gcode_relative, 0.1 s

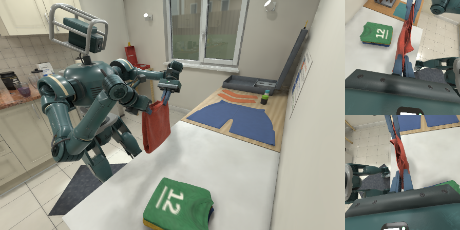R 475 -94 1153, 0 68 -74, 100 1 1, 7. L 473 40 1137, 2 -74 -67, -100 -1 -1, 5. Base. Camera 849 -553 1460, -42 76 -49, 88 47 -3

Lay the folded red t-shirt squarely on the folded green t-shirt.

T1 G91 G1 X-0.1 Y-0.4 Z-0.2 A0.0 B0.0 C0.0 S6.9
T2 G91 G1 X0.0 Y0.0 Z0.0 A0.0 B0.0 C0.0 S0.0
M100 (base) 10.1 -16.3 0.7
